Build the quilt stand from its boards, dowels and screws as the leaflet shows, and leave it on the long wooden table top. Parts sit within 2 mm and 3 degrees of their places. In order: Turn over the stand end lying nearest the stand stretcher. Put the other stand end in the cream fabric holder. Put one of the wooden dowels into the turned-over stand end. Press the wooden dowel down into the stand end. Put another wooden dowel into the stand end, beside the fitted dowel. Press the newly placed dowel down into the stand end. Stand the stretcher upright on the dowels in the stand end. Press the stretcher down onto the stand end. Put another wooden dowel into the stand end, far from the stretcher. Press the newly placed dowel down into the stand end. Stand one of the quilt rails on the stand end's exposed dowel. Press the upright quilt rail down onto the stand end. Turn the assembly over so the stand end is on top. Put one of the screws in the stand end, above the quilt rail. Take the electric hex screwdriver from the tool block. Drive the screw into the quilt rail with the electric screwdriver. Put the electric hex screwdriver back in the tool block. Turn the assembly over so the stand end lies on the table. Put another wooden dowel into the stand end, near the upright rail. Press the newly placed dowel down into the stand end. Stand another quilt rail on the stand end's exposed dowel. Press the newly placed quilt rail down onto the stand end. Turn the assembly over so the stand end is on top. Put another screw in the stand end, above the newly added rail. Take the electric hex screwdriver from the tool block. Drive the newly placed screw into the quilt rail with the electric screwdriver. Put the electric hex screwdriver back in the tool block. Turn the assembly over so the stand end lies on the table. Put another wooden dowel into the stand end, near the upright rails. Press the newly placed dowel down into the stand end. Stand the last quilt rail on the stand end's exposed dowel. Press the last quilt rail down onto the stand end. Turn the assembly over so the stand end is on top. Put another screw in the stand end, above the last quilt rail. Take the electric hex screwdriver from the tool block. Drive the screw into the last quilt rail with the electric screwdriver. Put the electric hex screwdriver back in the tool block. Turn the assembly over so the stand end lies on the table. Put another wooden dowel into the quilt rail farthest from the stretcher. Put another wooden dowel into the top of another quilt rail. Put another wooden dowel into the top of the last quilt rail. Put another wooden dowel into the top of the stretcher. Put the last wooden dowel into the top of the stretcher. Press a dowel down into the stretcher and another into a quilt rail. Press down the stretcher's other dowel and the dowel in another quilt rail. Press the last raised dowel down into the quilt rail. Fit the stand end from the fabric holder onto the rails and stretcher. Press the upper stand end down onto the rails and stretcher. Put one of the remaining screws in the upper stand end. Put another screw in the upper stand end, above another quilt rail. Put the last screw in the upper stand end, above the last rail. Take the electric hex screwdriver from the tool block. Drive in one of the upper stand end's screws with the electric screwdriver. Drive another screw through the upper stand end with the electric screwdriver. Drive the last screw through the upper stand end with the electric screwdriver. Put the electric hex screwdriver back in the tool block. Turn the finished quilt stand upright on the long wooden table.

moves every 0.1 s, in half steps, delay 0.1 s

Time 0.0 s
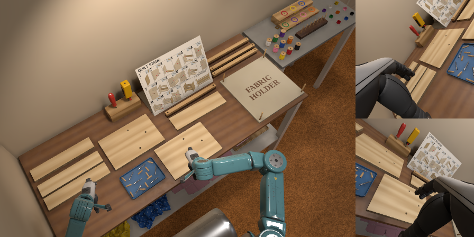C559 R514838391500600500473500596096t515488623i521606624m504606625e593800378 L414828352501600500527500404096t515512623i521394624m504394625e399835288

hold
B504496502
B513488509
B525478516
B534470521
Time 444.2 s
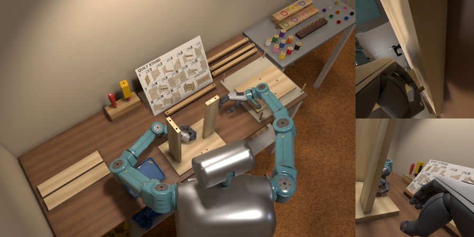C559 R560870486447578468416455529038t516520624i521573625m504574626e621826432 L519885463565538566429498571000t518463607i519446608m507454562e433853391

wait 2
L500504500
L500508500
hold
L500508500
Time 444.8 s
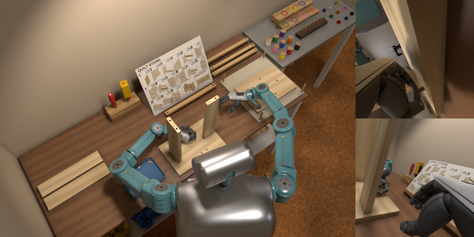C559 R560870486447578468416455529038t516520624i521573625m504574626e621826432 L519885463565537566429498571000t517463607i519446608m507454562e433854391

hold
hold
L500500500500500500500
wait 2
R500500500
L500502502t501495498i502508494
L500506502t500499500i500502499
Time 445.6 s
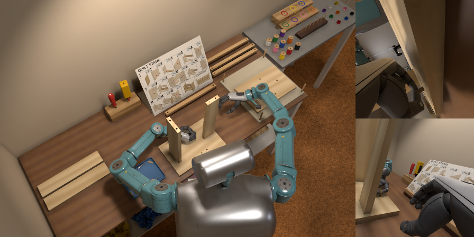C559 R560870486447578468416455529038t516520624i521573625m504574626e621826432 L519885463565537566429498571000t518463607i520446608m507454562e433854391

L500508502498500502500t500501500i500499500
Lt500502500i499499500
L502504502t500503500i499498500
Lt500503500i499497500
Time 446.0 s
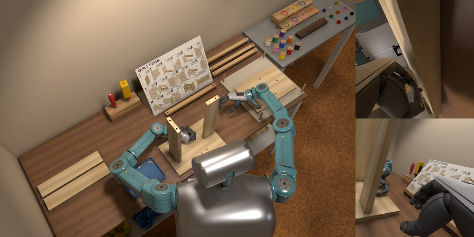C559 R560871486447578468416455529038t516520624i521573625m504574626e621827432 L519886463565538566429498571001t517466607i519444608m507454562e434854391

Lt500506501i499492500m500501503
Lt500503500i499494500m500501506
Lt500501500
Lm500500506
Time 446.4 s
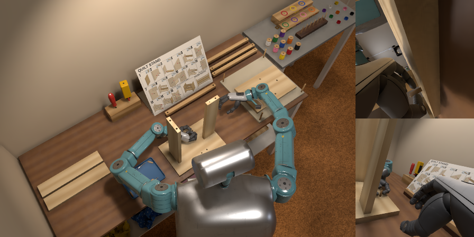C559 R560871486447578468416455529038t516520624i521573625m504574626e621826432 L519886463565538566429498571007t517469607i518438608m507456567e434854391

Lm500500505
Lm500501505
hold
hold
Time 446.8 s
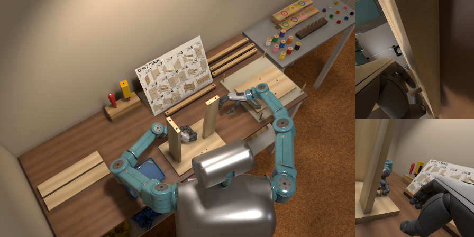C559 R560871487447578468416455529038t516520624i521573625m504574626e621826432 L519886463565538566429498571007t517469607i518438608m507457574e434854391

L498498498
L493492491
L485488485
L480484480
L480484480
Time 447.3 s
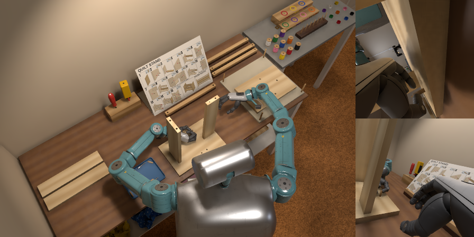C559 R560871486447578468416455529038t516520624i521573625m504574626e621826432 L516884460565538566429498571007t517469607i518438608m507457574e431853389

L487490487
hold
hold
hold
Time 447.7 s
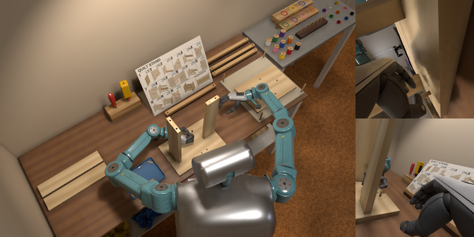C559 R560871487447578468416455529038t516520624i521573625m504574626e621826432 L515882458565538566429498571007t517469607i518438608m507457574e429852387

Rt509505500i500508501m500502500
Rt536523495i502528498m500516503
Rt550543480i504552486m500550497
Rt541559464i505557474m500567483
Rt507563455i503537478m501555477
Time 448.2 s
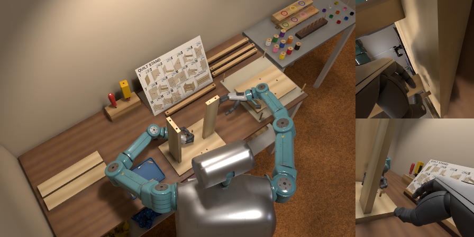C559 R560871486447578468416455529047t560549615i524613619m504608628e621826432 L515882458565538566429498571007t517469607i518438608m507457574e429852387

Rt489545466m501526484
Rt490522482i501507493m501510491
Rt495506496i498497503m500501499
Rt498490507i492470521m499472516
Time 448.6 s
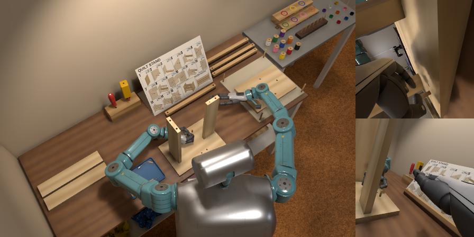C559 R560871487447578468416455529028t560602575i526641600m505648607e621826432 L515882458565538566429498571007t517469607i518438608m507457574e429852387

Rt490475513i491436529m499419511
Rt480461510i494423518m501405477
Rt468455498i498441504m503431452
Rt474467493i500470497m502473458
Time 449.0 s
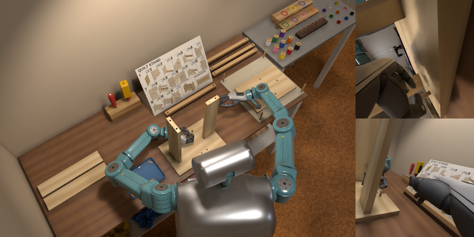C559 R560871486447578468416455529000t544573588i517569629m505556605e621826432 L515882458565538566429498571007t517469607i518438608m507457574e429852387

Rt483480494i500489497
Rt491491497m500499494
R498500500t496498499 L500500502
R486494497504496498500t498499500 L489492511
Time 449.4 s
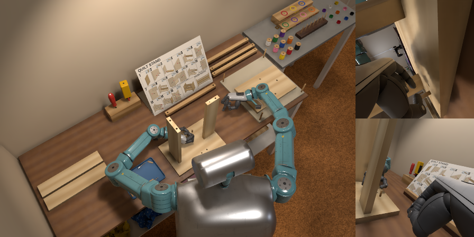C559 R560871486447578468416455529000t523545581i517548625m506544575e621826432 L515882458565538566429498571007t517469607i518438608m507457574e429852387

R467486491510490497500 L474480522
R443478487517482493500 L457468538
R425472484521476490500 L446460550500498500500
R412466478525472488500 L442456547496494498500
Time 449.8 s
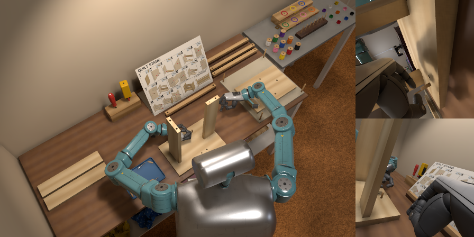C559 R552867485453583470412456517000t521544581i517547624m506544574e615822433 L509877464565538566429498571007t517469607i518438608m507457574e429849389

R406464476527470488500 L443456537488490495500
R404462476529468490500 L449462514477480492500
R404466474527470490500 L457468490465470487500
R417490461521476492500 L464472475459466484500
